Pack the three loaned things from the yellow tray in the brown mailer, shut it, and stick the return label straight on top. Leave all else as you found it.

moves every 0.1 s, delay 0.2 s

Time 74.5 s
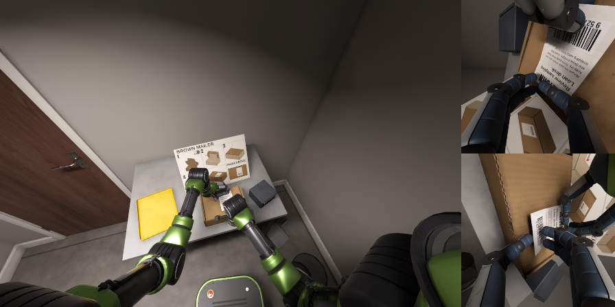C548 R496706339483577561479437575014t500483645i512515647m488515647e552658249 L490708364569568526445572458002t500509645i512490647m488490647e447652273

Lt500526505
hold
hold
Lt500526505
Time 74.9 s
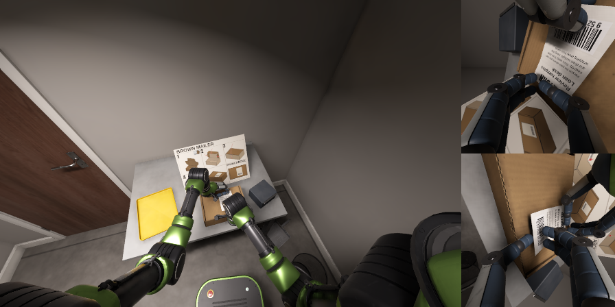C548 R496706339484579559479439576014t500483645i512515647m488515647e551658250 L490708364569568526445572458002t500510645i512490647m488490647e447652273

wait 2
R500500501
Lt500526506
hold
R499500501
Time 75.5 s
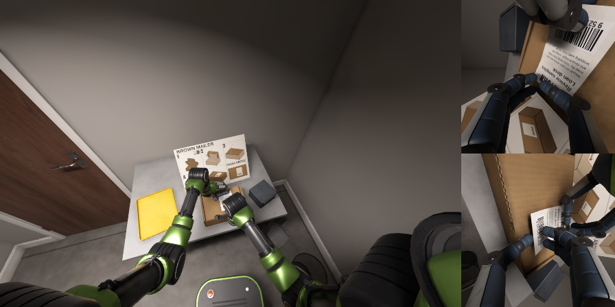C548 R496706339484579559479439576014t500483645i512515647m488515647e551658250 L490708364569568526445572458003t500511645i512490647m488490647e447652273

hold
hold
R502498494
R504495487t500496500i500505500m500505500 L499509496
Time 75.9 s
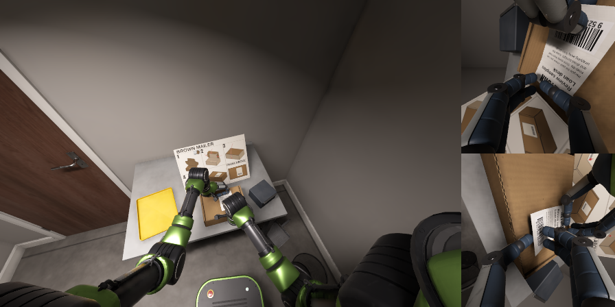C548 R496706340484579559479439576014t500483645i512515647m488515647e551658250 L490708364569568526445572458004t500511645i512490647m488490647e447652273

R510491477t500488500i500513500m500513500 L501508492
R517487470t500483500i500518500m500518500 L502507486
R527485464i500514500m500514500 L504506477
R534484462 L506505470
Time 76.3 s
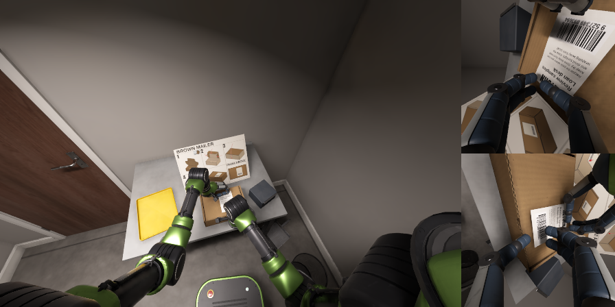C548 R499704333484579559479439576035t500473646i512525647m488525647e555658244 L491707363569568526445572458004t500512646i512490647m488490647e447652271

R533487467 L509506464
R526490476 L510506462
R515495487 L510507462t500521504
L509508463t500520504
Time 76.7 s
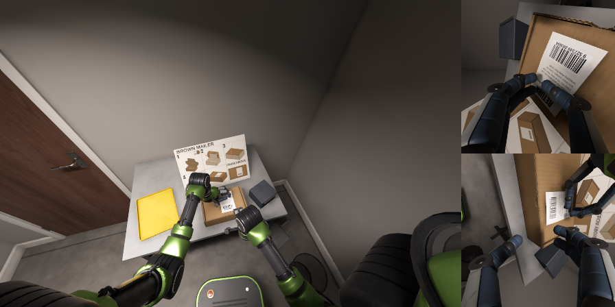C548 R509699322483579559479439576050t500466646i512533647m488533647e562656234 L493707355569568527445572458007t500515647i512490647m488490647e447654265

L507508469t500519504
L505507477t500518503
L501506494t500517503
L496506511t500516503
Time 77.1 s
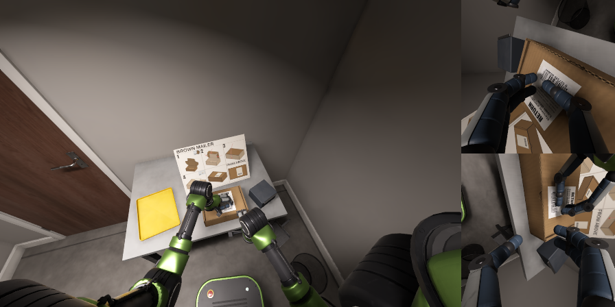C548 R512699320484579559479439576050t500466646i512533647m488533647e564655230 L496707344569568526445572458008t500515647i512490647m488490647e446657253

L492506526
L489506536t500515503
L488506541t500514503
L488506541t500513503
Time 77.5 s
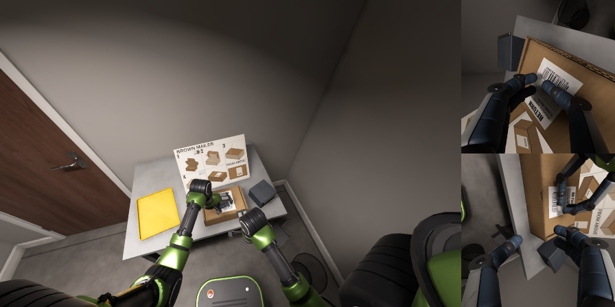C548 R511698321484579559479439576050t500466646i512533647m488533647e564655231 L494707350569568525445572458008t500515647i512490647m488490647e446656258

L490505535
L492502526t500513504
L493492514501499500500t500513504
L492482505501498500500t500517503i500496500m500495500
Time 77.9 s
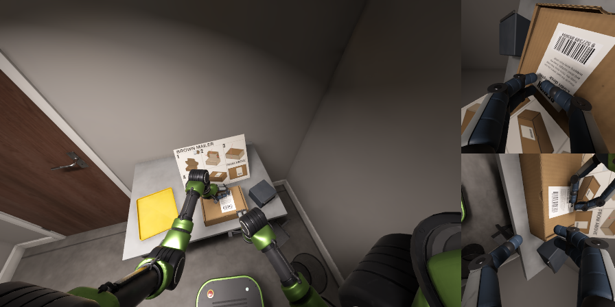C548 R512699320484579559479439576050t500466646i512533647m488533647e564655230 L491707362569568525445572457006t500514646i512490647m488490647e447653270

L482472497503496499500t500524500i500487500m500487500
L470467491505494497500t500526496i500479500m500479500
L460465486506493495500t500509497i500481500m500481500
L455466484507492495500t500498498
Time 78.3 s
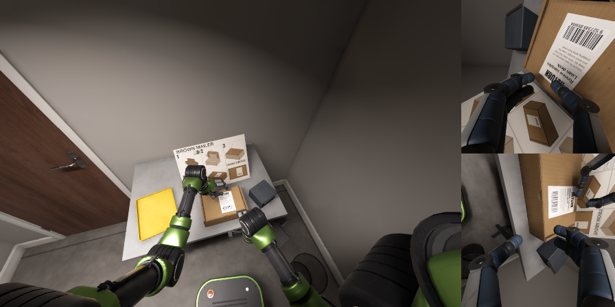C548 R511699320484579559479439576050t500466646i512533647m488533647e564655229 L487701363568567528446573457034t500534648i512483647m488483647e446652270

L453466484507491495500t500492500
L454468486507491495500t500494500
L461473488506492495500
L471480491504494496500
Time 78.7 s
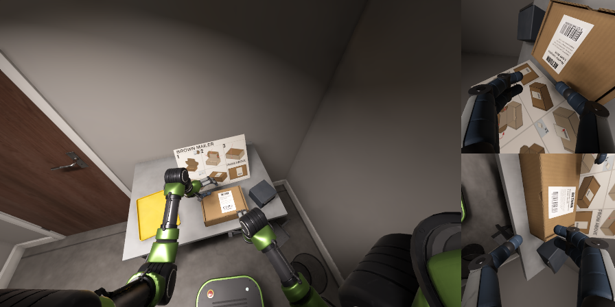C548 R512699320484579559479439576050t500466646i512533647m488533647e565655229 L471688359569560541455579458051t500536646i512468647m488467647e442656260

L484489494
L493494497
L499499498501500500500
hold
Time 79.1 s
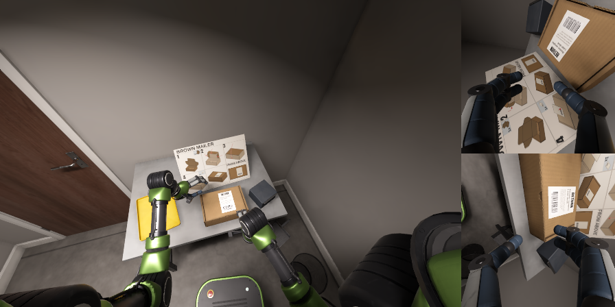C548 R512699320484579559479439576050t500466646i512533647m488533647e564655229 L461682356568555548462583459050t500534646i512467647m488467647e440657254

L500500499
hold
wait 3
R501499498 L500500500
hold
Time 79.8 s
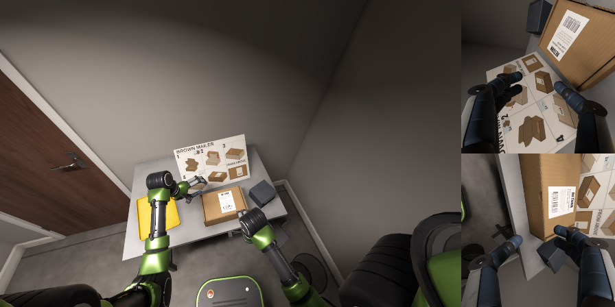C548 R512699320484579559479439576050t500466646i512533647m488533647e564655229 L461682356568555548461583460050t500534646i512467647m488467647e440657253

hold
hold
hold
hold
hold
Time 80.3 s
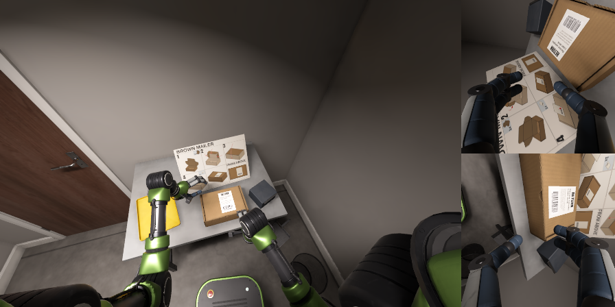C548 R512698320484579559479439576050t500466646i512533647m488533647e565655229 L461682357568555548461583460050t500534646i512467647m488467647e440657253

hold
hold
hold
hold
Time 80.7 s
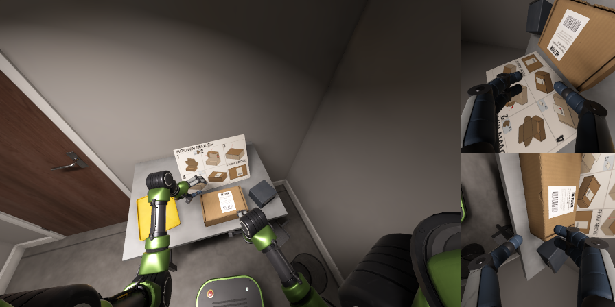C548 R512698320484579559479439576050t500466646i512533647m488533647e565655229 L461682357568555548461583460050t500534646i512467647m488467647e440657253

hold
hold
hold
hold
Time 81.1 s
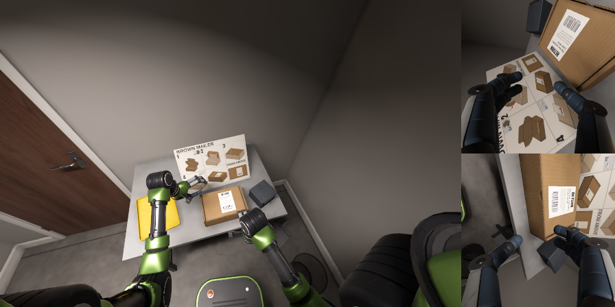C548 R512698320484579559479439576050t500466646i512533647m488533647e565655229 L461682357568555548461583460050t500534646i512467647m488467647e440657253

done
